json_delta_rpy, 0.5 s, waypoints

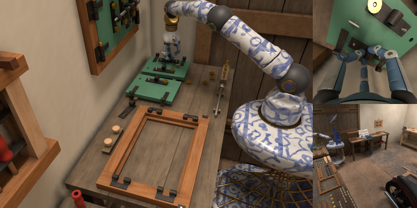R 587 -310 863, 0 3 -100, 100 2 0, 9, tips 0 -7 146, 16 7 146, -12 4 145. Base. Camera 275 882 1557, 24 -73 -64, -95 -30 -1

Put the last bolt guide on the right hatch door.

{"arm": {"position": {"x": -0.3, "y": 0.2, "z": -5.9}, "rotation": {"roll": 0.0, "pitch": -0.1, "yaw": 0.0}, "grip": 0.00, "thumb": {"thumb_x": -1.0, "thumb_y": 8.9, "thumb_z": -4.9}, "index": {"index_x": -7.0, "index_y": -6.0, "index_z": -4.5}, "middle": {"middle_x": 8.2, "middle_y": -6.2, "middle_z": -5.0}}, "base": {"forward": -0.1, "left": 0.0, "turn_left": 0.0}}
